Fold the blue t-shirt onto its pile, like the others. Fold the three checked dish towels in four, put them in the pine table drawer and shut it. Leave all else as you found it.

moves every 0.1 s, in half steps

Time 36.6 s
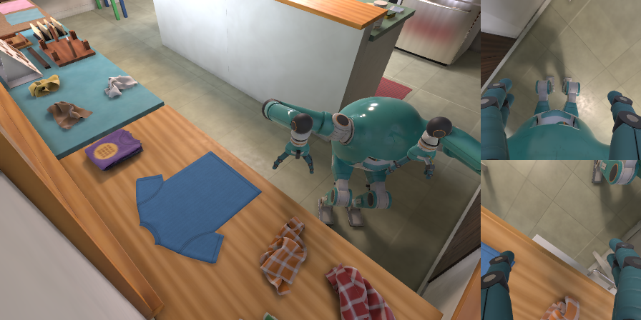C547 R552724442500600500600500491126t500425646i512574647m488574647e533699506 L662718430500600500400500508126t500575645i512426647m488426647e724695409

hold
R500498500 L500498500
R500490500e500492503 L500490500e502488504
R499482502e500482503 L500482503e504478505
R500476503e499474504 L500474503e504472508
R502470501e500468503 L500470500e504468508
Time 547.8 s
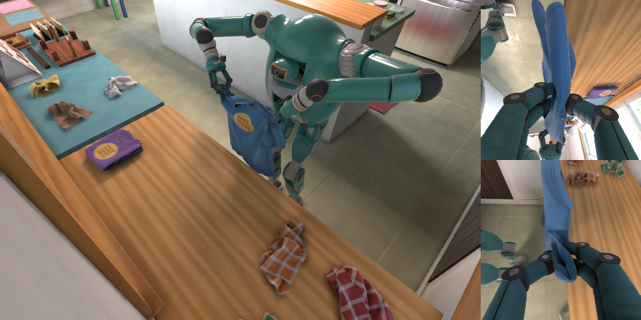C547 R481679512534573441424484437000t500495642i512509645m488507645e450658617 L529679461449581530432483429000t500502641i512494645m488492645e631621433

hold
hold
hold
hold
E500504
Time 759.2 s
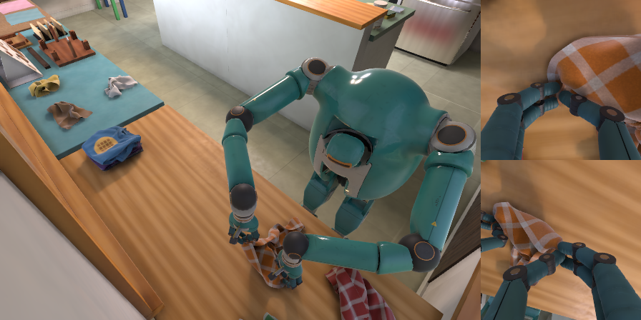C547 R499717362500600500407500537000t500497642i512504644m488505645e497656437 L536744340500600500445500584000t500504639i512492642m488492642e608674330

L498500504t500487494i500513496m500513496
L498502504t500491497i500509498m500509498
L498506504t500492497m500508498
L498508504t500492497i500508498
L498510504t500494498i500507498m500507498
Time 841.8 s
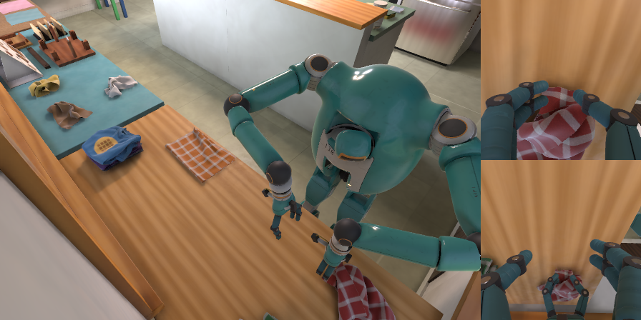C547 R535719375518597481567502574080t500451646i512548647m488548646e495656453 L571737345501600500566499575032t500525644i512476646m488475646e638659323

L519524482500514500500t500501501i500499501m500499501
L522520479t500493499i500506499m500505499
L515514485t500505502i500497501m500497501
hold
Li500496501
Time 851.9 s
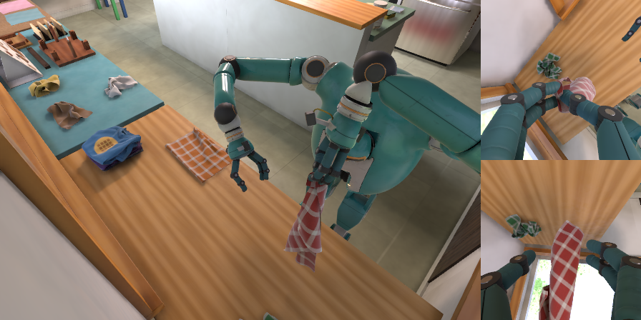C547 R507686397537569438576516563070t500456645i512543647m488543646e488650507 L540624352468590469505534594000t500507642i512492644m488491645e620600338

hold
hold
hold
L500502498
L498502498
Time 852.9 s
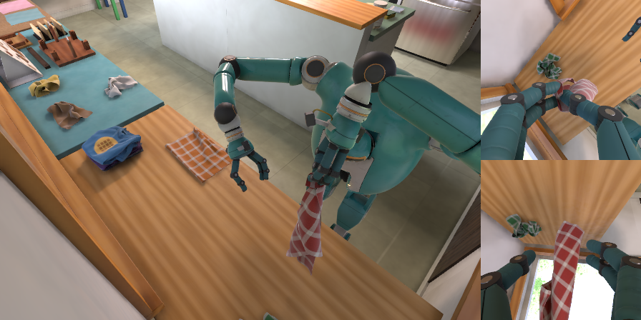C547 R507686397537569438576516563070t500456645i512543647m488543646e489650508 L540624351468590469506534594000t500507642i512492644m488491645e620600338

hold
hold
E491490
E470465
E444433
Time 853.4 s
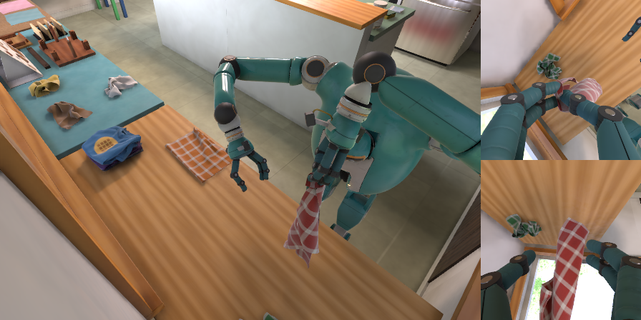C547 R507686397537569438576516563070t500456645i512543647m488543646e489650508 L540624351468590469506534594000t500507642i512492644m488491645e620600338

E423408
E418401
E430417
E456447
hold
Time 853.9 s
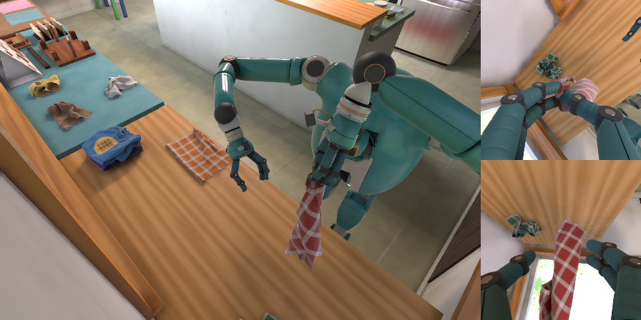C547 R507686397537569438576516563070t500456645i512543647m488543646e489650508 L540624351468590469506534594000t500507642i512492644m488491645e620600338

hold
hold
hold
hold
hold
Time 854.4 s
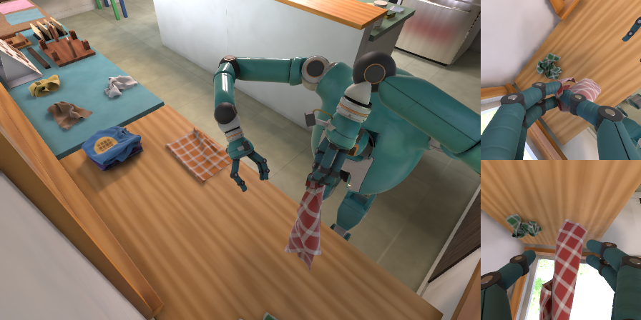C547 R507686397537569438576516563070t500456645i512543647m488543646e489650508 L540624351468590469506534594000t500507642i512492644m488491645e620600338

hold
hold
hold
hold
hold
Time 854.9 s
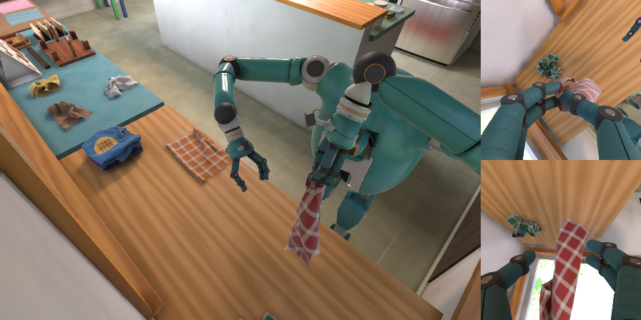C547 R507686397537569438576516563070t500456645i512543647m488543646e489650508 L540624351468590469506534594000t500507642i512492644m488491645e620600338

hold
hold
hold
hold
hold
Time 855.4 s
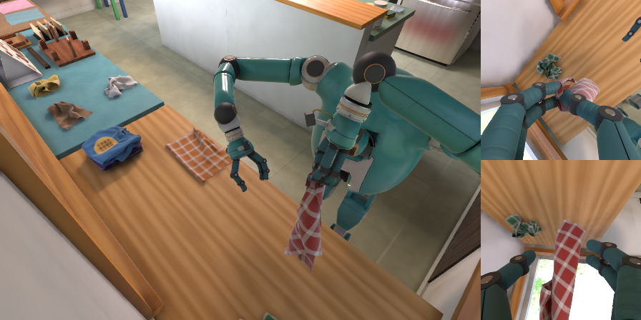C547 R507686397537569438576516563070t500456645i512543647m488543646e489650508 L540624351468590469506534594000t500507642i512492644m488491645e620600338

hold
hold
hold
hold
hold
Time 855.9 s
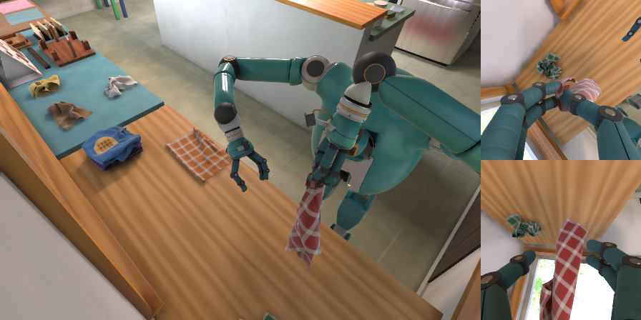C547 R507686397537569438576516563070t500456645i512543647m488543646e489650508 L540624351468590469506534594000t500507642i512492644m488491645e620600338

hold
hold
hold
hold
hold
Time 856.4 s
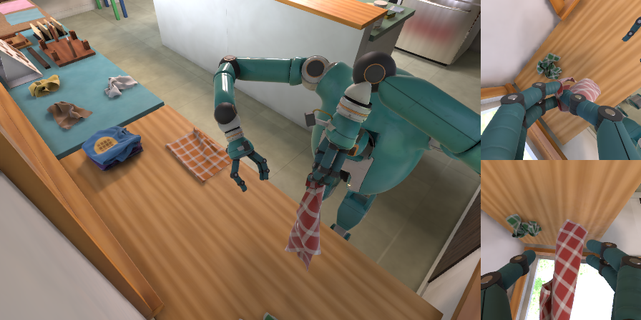C547 R507686397537569438576516563070t500456645i512543647m488543646e489650508 L540624351468590469506534594000t500507642i512492644m488491645e620600338

hold
hold
hold
hold
hold
hold
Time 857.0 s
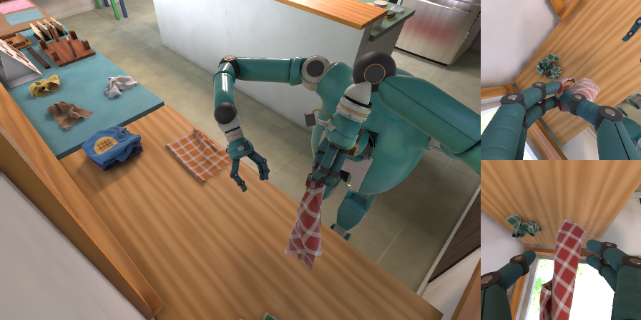C547 R507686397537569438576516563070t500456645i512543647m488543646e489650508 L540624351468590469506534594000t500507642i512492644m488491645e620600338

hold
hold
hold
hold
hold
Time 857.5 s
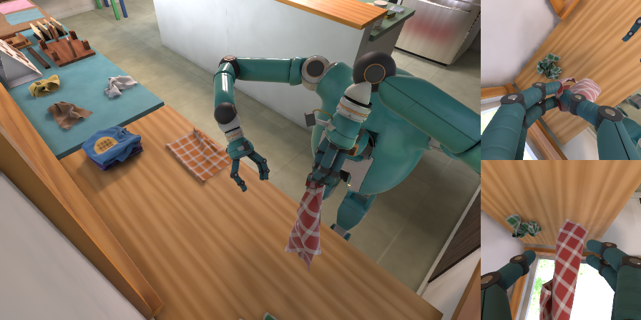C547 R507686397537569438576516563070t500456645i512543647m488543646e489650508 L540624351468590469506534594000t500507642i512492644m488491645e620600338

hold
hold
hold
hold
hold
hold
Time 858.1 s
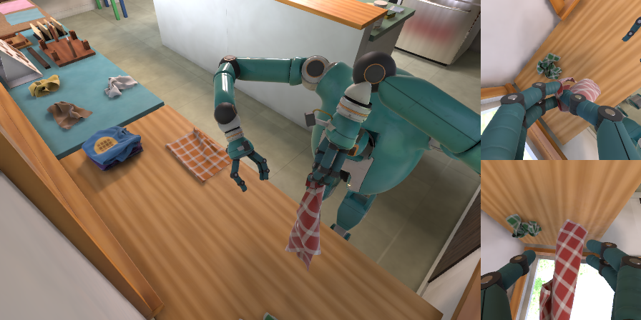C547 R507686397537569438576516563070t500456645i512543647m488543646e489650508 L540624351468590469506534594000t500507642i512492644m488491645e620600338

hold
hold
hold
hold
hold
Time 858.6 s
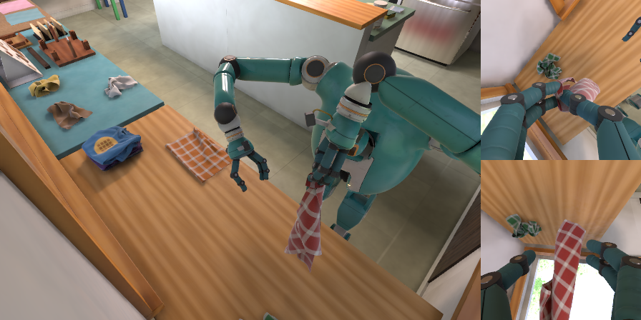C547 R507686397537569438576516563070t500456645i512543647m488543646e489650508 L540624351468590469506534594000t500507642i512492644m488491645e620600338

hold
L500494500505486504500
L500490500512472509500
L500488500514466512500
L500488500513466510500
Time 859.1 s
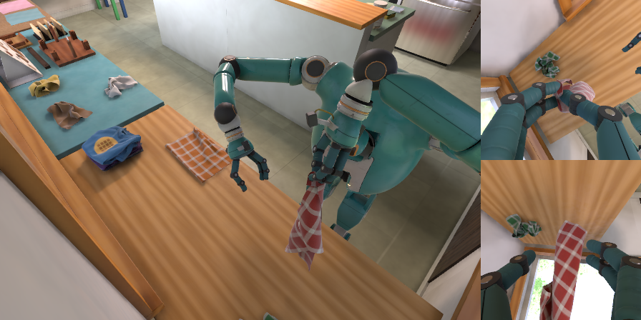C547 R507686397537569438576516563070t500456645i512543647m488543646e489650508 L540623351468590470488527595000t500507642i512492644m488491645e620599339

L501488502513466510500
L501492502511466512500
L500492500512464513500
L500492500514466512500m500519491
L500492500513466510500
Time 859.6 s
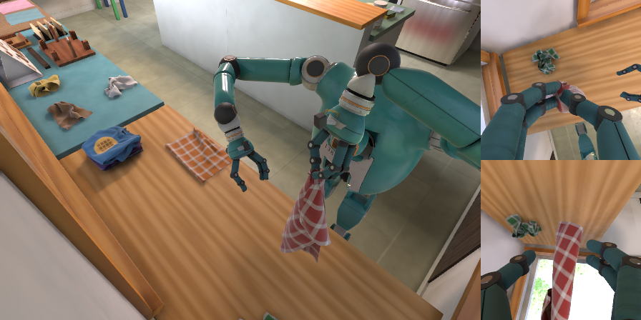C547 R507686397537569438576516563070t500456645i512543647m488543646e489650508 L540620352468590470455513589000t500507642i512492644m488491645e620598339

L500494500513466510500
L500496500511466512500
L500498500511466512500
L500498500514466512500
L500500500514466512500
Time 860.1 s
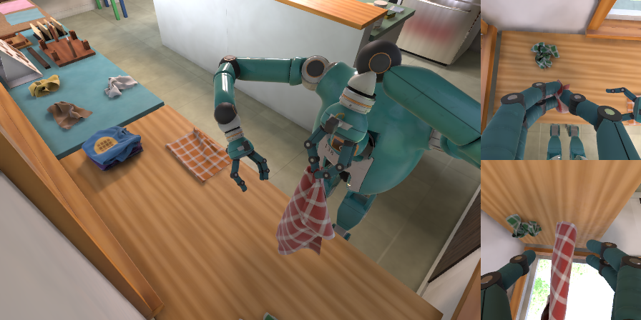C547 R507686397537569438576516563070t500456645i512543647m488543646e489650508 L540619352468590471429497570000t500506642i512492644m488491645e620597340

L500500500511464512500
L500500500511466512500
L500500500513466510500
L502500499513466510500
L500500500511466512500
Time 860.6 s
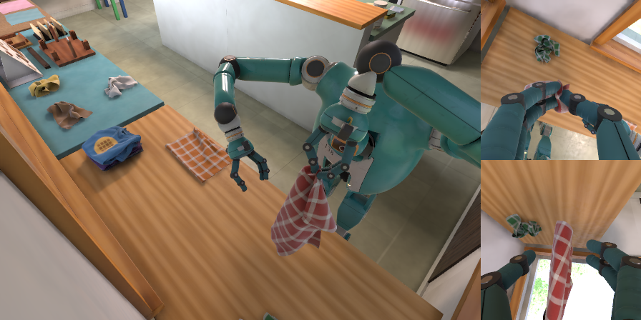C547 R507686397537569438576516563070t500456645i512543647m488543646e489650508 L540619352468590470411482542000t500506642i512492644m488491645e620597340

L500500500512466513500
L500500500514466512500
L500500500513466510500
L500500500513466510500
L500500500511466512500
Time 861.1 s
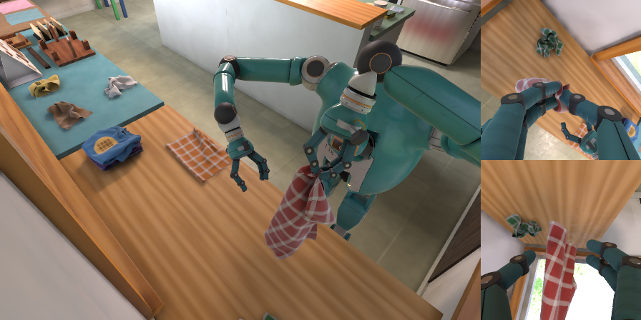C547 R507686397537569438576516563070t500456645i512543647m488543646e489650508 L540619352468590470405469509000t500506642i512492644m488491645e620597340

L500500500511466512500e505492504
L500500500511468512500
L500498500513470510500
L500502500512470509500
L500500500510470510500
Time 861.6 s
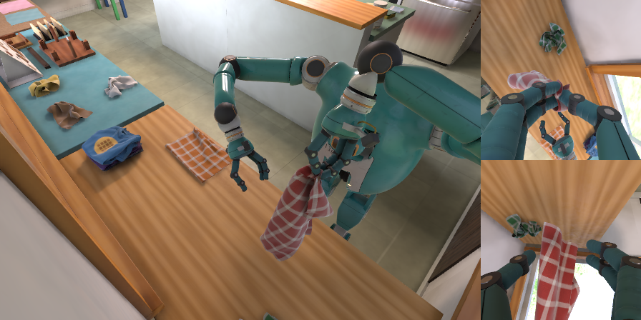C547 R507686397537569438576516563070t500456645i512543647m488543646e489650508 L540619351468590470411460477000t500506642i512492644m488491645e621596340

L500498500511470512500
L500498500511468512500i500518491m500520490
L500500500510468510500
L500500503512470509500
L500500503513470510500
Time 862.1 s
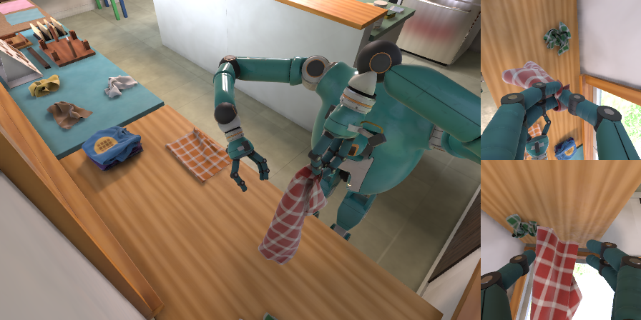C547 R507686397537569438576516563070t500456645i512543647m488543646e489650508 L540619352468590470426456449000t500506642i512492644m488491646e621595341

L500500500511470512500
L500500497510470510500
L500500500510468510500
L500500500511468512500
L500500500513470510500
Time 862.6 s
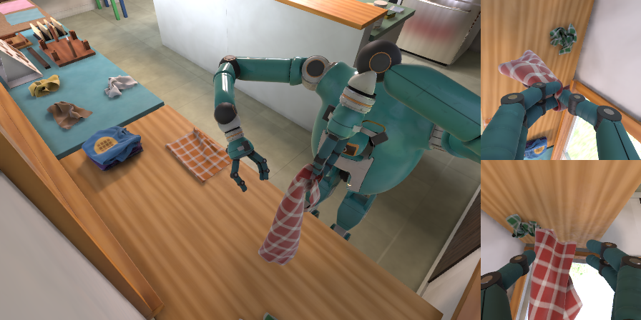C547 R507686397537569438576516563070t500456645i512543647m488543646e489650508 L540619352467589469450456426000t500505642i512492644m488491646e622595341

L500500500512472509500
L500500500506482505500
L500500500
hold
hold
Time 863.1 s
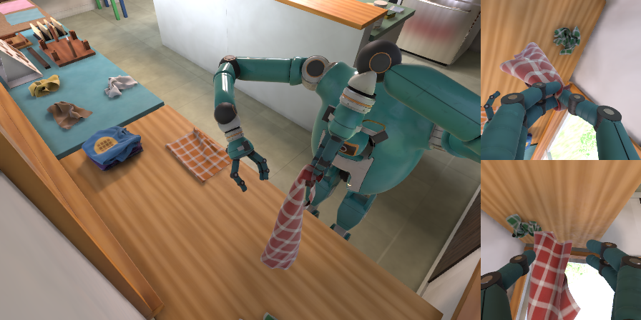C547 R507686397537569438576516563070t500456645i512543647m488543646e489650508 L540619352467590470462458417000t500505642i512492644m488491646e621595341

hold
hold
hold
hold
E500510
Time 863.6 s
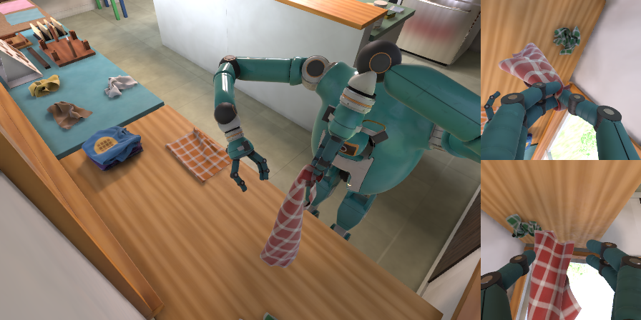C547 R507686397537569438576516563070t500456645i512543647m488543646e489650508 L540619352468590470462458417000t500505642i512492644m488491646e621595341

E500532
E500554
E500563
E500550
hold
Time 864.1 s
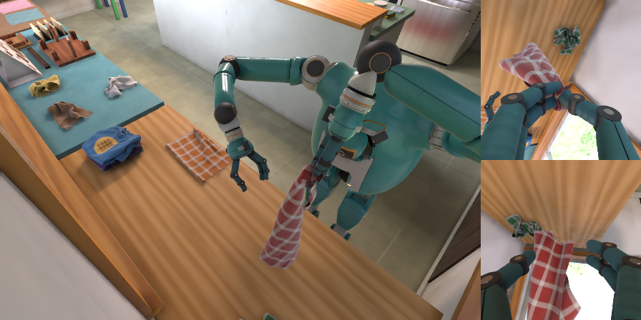C547 R507686397537569438576516563070t500456645i512543647m488543646e489650508 L540619352468590470462458418000t500505642i512492644m488491646e621595341

hold
hold
hold
hold
hold
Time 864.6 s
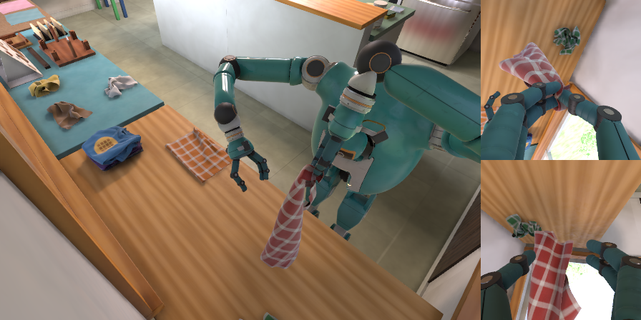C547 R507686397537569438576516563070t500456645i512543647m488543646e489650508 L540619352467590470462458418000t500505642i512492644m488491645e621595341

hold
hold
hold
R502506496494500489500t500502500i500498500m500498500 L500494500501492504500
R504514489487500480500t500505500i500496500m500496500 L500488500503486508500
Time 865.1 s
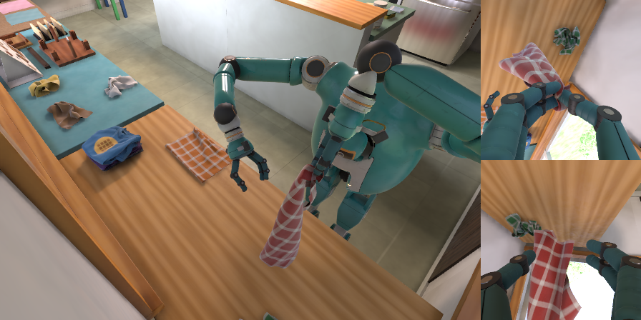C547 R507687397539567437576515563069t500456645i512543647m488543646e489651508 L540619351467589469464458417000t500505642i512492644m488491645e622594341

R504516489485498476500t500503500i500497500 L500486500504484509500
R503514488484498475500t500507500i500494500m500494500 L501484502504484509500
R503512488484500475500t500517497i500487498m500486498 L501484502504484509500
R503514488483500478500t500501500i500499500m500499500 L500486500504482509500
R503512488483500478500t500507499i500494499m500494500 L500488500505482506500
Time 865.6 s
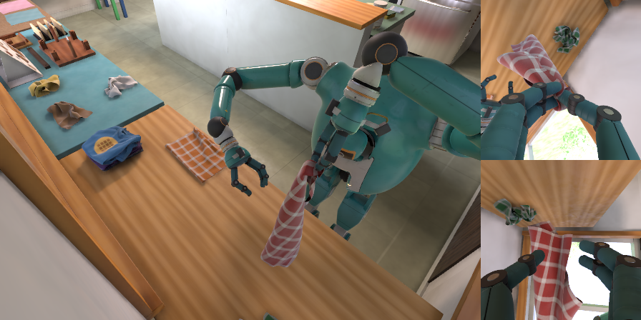C547 R509690393552547429578507562046t500469644i512532646m488532645e491664508 L540615352464588467482459411000t500505641i512493644m488491645e622593342

R505510486485500476500t500496501i500501501m500501501 L500488500505484506500t500480488i500517492
R505510486485500476500 L500488500504484509500
R506508488482500476500t500498501i500500501 L500486500504484509500
R506506488479500478500 L501486502503486508500
R506506488476502481500 L501488502503486508500
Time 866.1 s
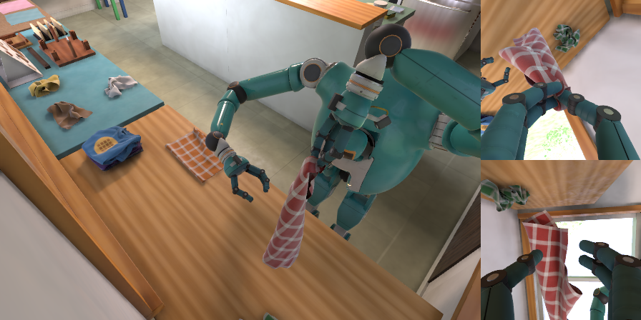C547 R510692390560525424579500562049t500466645i512533647m488533646e496679506 L540611351463587466497462408000t500505641i512493644m488491646e623591343

R506508485476504481500m500499500 L500488500505486506500
R506508485476504481500t500501500i500499500m500500501 L500488500505488506500
R505506486474504482500m500499500 L500488500503488508500
R505504486474504482500 L500488500503486508500
R506504485474504482500 L500488500505486506500
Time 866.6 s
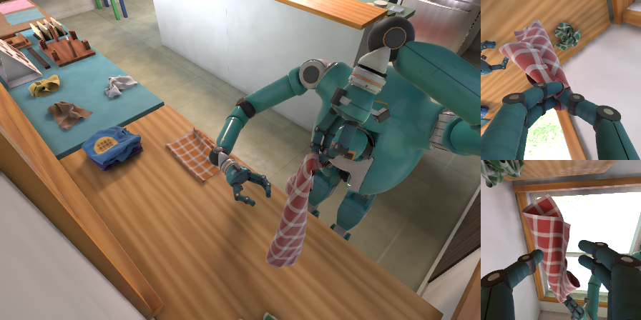C547 R512693385559493420580501559047t500467646i512532647m488532647e505696502 L540608352462585464512466407000t500505641i512494644m488491646e623590344

R506506485477504482500t500501500i500499500 L500488500505488506500
R506506485477504482500m500499500 L500490500503488508500
R508504484474504482500 L500490500504488509500
R508504484474504482500 L500490500506486508500
R506504485477504482500 L500490500505488506500
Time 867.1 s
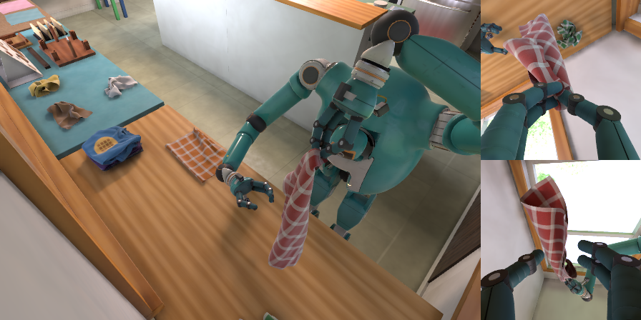C547 R514693381553465423582500557046t500468646i512531647m488531646e517709493 L540605352460584463526472408000t500505641i512494644m488491646e623589345

R504502489486504488500 L500494500502492503500
R502500496495502496500
hold
hold
hold
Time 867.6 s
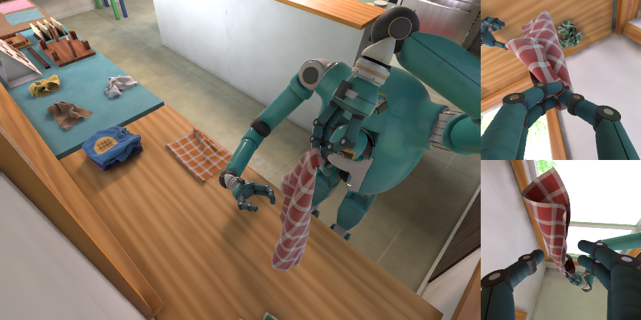C547 R515694380550457425583500555046t500468646i512531647m488531646e520712490 L540604352461584463529473408000t500505641i512494644m488491646e623588345

hold
hold
hold
hold
hold
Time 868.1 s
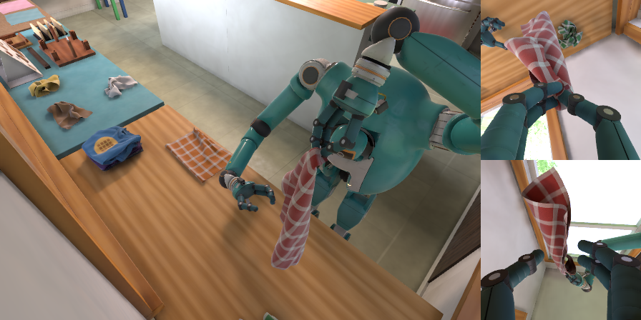C547 R515694380550458425583500555046t500468646i512531647m488531646e520712490 L540604352461584463529473408000t500505641i512494644m488491646e623588345

hold
hold
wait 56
R517500482499498498500t500502500i500498500m500499500
R534500465495496496500t500504499i500497499m500497500
R540498457495496496500t500513497i500490498m500490498
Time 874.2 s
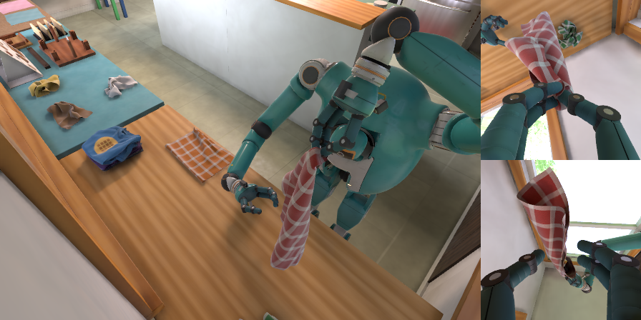C547 R518693376551456426582500557043t500470645i512530647m488530646e522712486 L540604352461584463529473408000t500505641i512494644m488491646e623588345

R539498458495496496500t500503500i500497500m500498500
R536492461t500507499i500494499m500494499
R533488460t500497501i500501501m500502501
R530482460t500497501m500501501
R527480462
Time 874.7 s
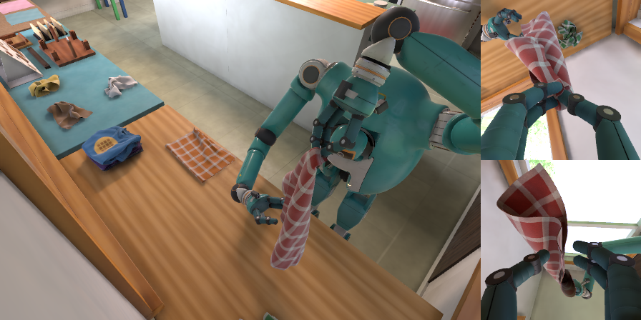C547 R528691365551453428581500558033t500475645i512525646m488525646e525713477 L540604352461584463529473408000t500505641i512494644m488491646e623588345

R516486478
Ri500501500
hold
hold
hold
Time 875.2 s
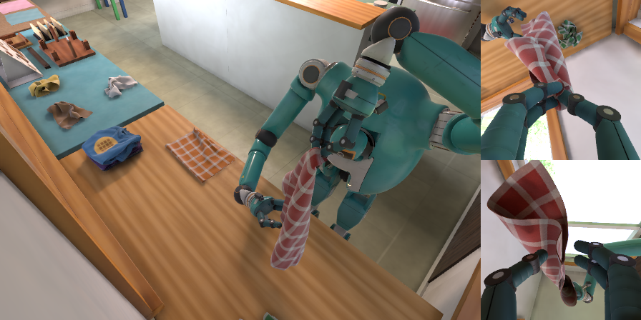C547 R530689362551453428582500558036t500473645i512526647m488526647e525713475 L540604352461584463529473408000t500505641i512494644m488491646e623588345

hold
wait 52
Rt500508498i500494499m500494499
Rt500503500i500497500m500497500
Rt500510497i500492498m500491498
Rt500501501i500497500m500497500
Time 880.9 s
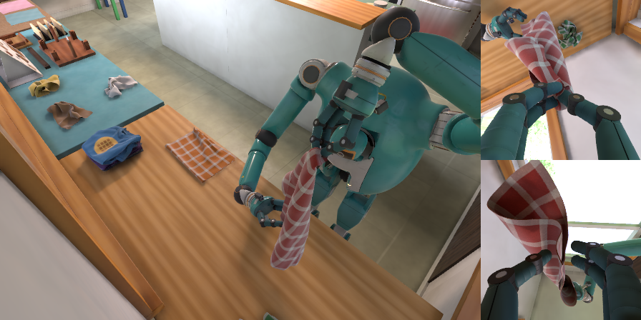C547 R530689362551453428582500558023t500481644i512520646m488520646e525713475 L540604352461584463529473408000t500505641i512494644m488491646e623588345

Rt500505499i500496499m500496499
Rt500513496i500490497m500490497
Rt500503500i500498500m500498500
Rt500497503i500500502m500500502
Rt500499501i500500501m500500501
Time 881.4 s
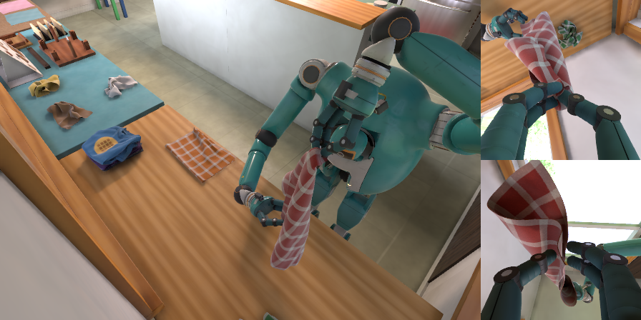C547 R530689362551453428582500558015t500484645i512516646m488516646e525713475 L540604352461584463529473408000t500505641i512494644m488491646e623588345

Rt500499501i500499501m500499501
Rt500505498i500496499m500496499
Rt500514494i500490496m500490496
Rt500502499i500498499m500498499
Rt500506498i500494498m500494498
Rt500494503i500504502m500504502
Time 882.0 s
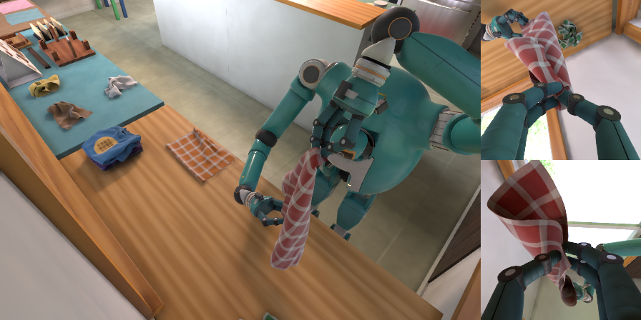C547 R530689362551453428582500558000t500492642i512510644m488510644e525713475 L540604352461584463529473408000t500505641i512494644m488491646e623588345

Rt500506498i500495499m500495499
Rt500516492i500487495m500487495
Rt500522487i500482491m500482491
Rt500520488i500483492m500484492
hold
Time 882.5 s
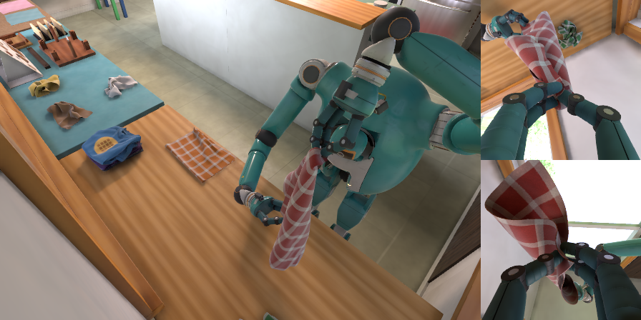C547 R530689362551453428582500558000t500496641i512507644m488506643e525713475 L540604352461584463529473408000t500505641i512494644m488491646e623588345

hold
Rm500484492
hold
hold
hold
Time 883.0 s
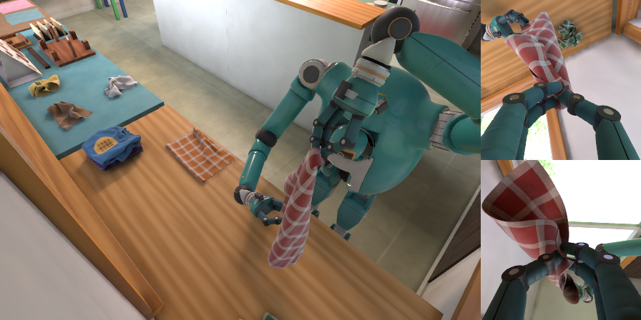C547 R530689362551453428582500558000t500496641i512507644m488506644e525713475 L540604352461584463529473408000t500505641i512494644m488491646e623588345

hold
hold
hold
hold
hold
hold
